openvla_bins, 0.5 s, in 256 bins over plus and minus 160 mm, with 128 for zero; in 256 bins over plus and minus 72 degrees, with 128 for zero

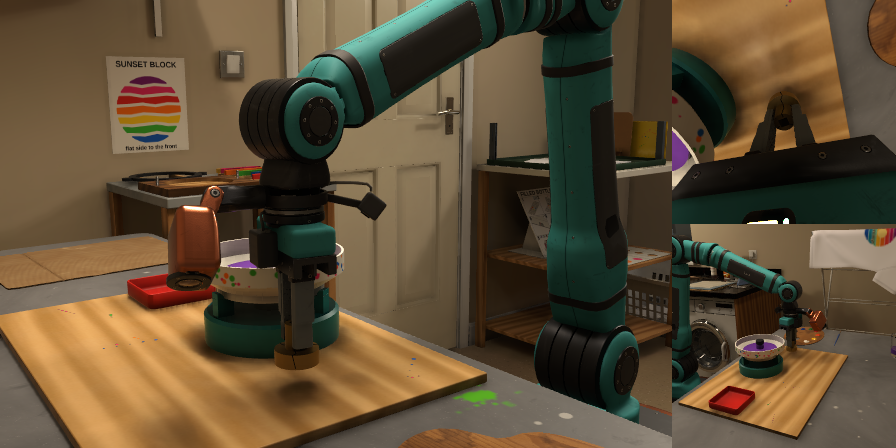R -42 115 740, 1 98 18, 42 15 -90, 23. Camera 316, -2 -98 -18

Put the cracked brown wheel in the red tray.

103 64 158 128 128 128 41
